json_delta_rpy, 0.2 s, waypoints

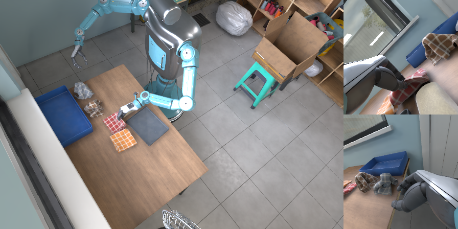R 587 -258 101, -11 82 -56, 98 0 -20, 30, tips 15 24 125, 21 69 125, 4 70 125. L 590 219 59, 58 0 -82, -82 0 -58, 0, tips 13 -37 126, 17 -53 126, 5 -52 126. Base. Camera 932 908 1505, -39 -31 -87, -78 61 13

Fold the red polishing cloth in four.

{"right": {"position": {"x": -0.1, "y": 0.2, "z": 0.0}, "grip": 0.32, "thumb": {"thumb_x": 0.2, "thumb_y": -0.5, "thumb_z": 0.0}, "index": {"index_x": 0.0, "index_y": 0.7, "index_z": 0.0}, "middle": {"middle_x": 0.0, "middle_y": 0.1, "middle_z": 0.0}}, "left": {"position": {"x": 1.4, "y": -0.9, "z": -6.3}, "rotation": {"roll": 0.0, "pitch": 0.1, "yaw": 0.0}, "thumb": {"thumb_x": 4.7, "thumb_y": -26.6, "thumb_z": -10.8}, "index": {"index_x": 2.5, "index_y": 16.7, "index_z": -7.1}, "middle": {"middle_x": 0.2, "middle_y": 9.1, "middle_z": -5.4}}}
